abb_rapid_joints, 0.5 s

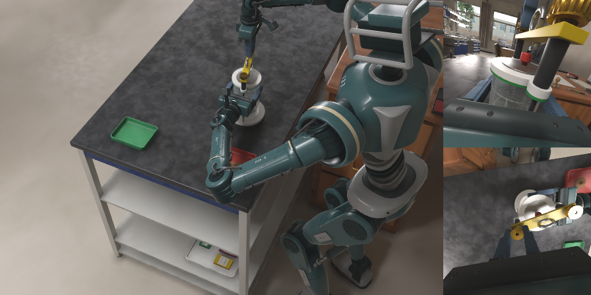R joints 104 5 -90 64 -78 98 -144, 517 7 263, -1 -1 -100, -40 91 -1, 25. L joints 49 50 -74 99 0 26 -120, 490 52 149, 32 -95 2, -95 -32 0, 89. Torso joints 397. Base. Camera -422 1081 1415, 47 -46 -76, -72 -69 -3
T_ROB_R: MoveAbsJ [104.2,5.2,-89.9,63.9,-77.8,98.0,-144.3], vmax, fine, tool0;
T_ROB_R: g_MoveTo 24.6;
T_ROB_L: MoveAbsJ [49.0,50.0,-73.8,98.9,-0.3,26.2,-119.7], vmax, fine, tool0;
T_ROB_L: g_MoveTo 88.9;
Set_torso [396.7];
Set_base [0.0,0.0,0.0];

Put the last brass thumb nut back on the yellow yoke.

T_ROB_R: MoveAbsJ [103.5,5.5,-89.8,64.6,-78.3,97.8,-149.5], vmax, fine, tool0;
T_ROB_R: g_MoveTo 16.4;
T_ROB_L: MoveAbsJ [49.3,50.0,-74.2,98.9,-0.5,26.1,-119.4], vmax, fine, tool0;
T_ROB_L: g_MoveTo 80.0;
Set_base [-0.1,-0.1,0.0];
